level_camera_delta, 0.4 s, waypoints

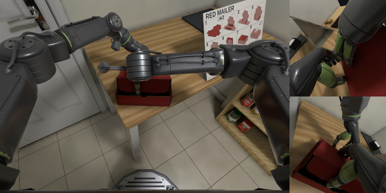R -24 428 390, 0 100 9, 4 -9 99, 92, tips 15 -6 125, 21 101 125, 4 102 124, -13 97 121, -28 95 107. L -16 454 489, 1 100 -7, -100 0 -7, 45, tips 18 -17 124, 21 -78 125, 4 -76 125, -13 -77 122, -27 -79 110. Base. Head 0 54. Camera 1327, 0 81 59, 100 0 0

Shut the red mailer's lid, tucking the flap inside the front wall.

R501514488479500500503t500498500i500502500m500501500r500502501l500502499 L500499507500500500502t498502500i500500500m500499500r500499500l500500500 B500500500
